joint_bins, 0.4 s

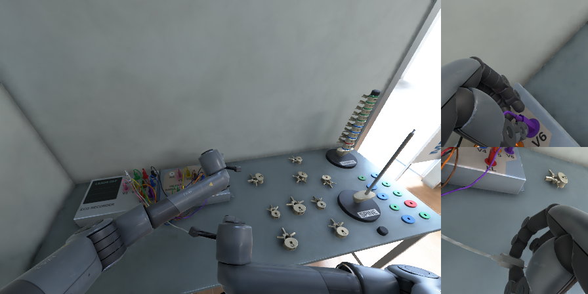R joints 34 37 -74 127 10 -95 108, 413 4 85, -7 21 -98, 94 -30 -13, 0, tips 16 34 107, 25 57 108, 6 45 64, -13 42 57. L joints 47 20 -54 73 10 -62 62, 709 28 95, 15 1 -99, -99 0 -15, 11, tips 17 -35 122, 25 -63 125, 6 -61 123, -14 -43 57. Torso joints 619. Base. Camera 138 2 667, 79 2 -61, 3 -100 0

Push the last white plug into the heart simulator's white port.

125 152 167 123 182 202 86 1 128 128 128 128 128 128 128 128 128 128 128 128 109 158 149 201 138 103 129 59 128 129 129 129 127 128 128 127 129 128 129 133 128 128 128 128
